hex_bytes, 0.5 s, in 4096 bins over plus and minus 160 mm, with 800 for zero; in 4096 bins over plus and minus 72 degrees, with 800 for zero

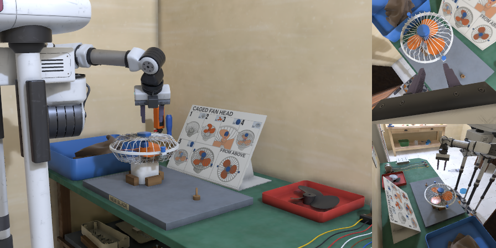R -112 240 1493, -5 86 51, 99 -2 14, 45. Base. Camera 530, 0 17 99, 100 0 0

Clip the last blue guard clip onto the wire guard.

7D77DD7EA7FE805806967800800800
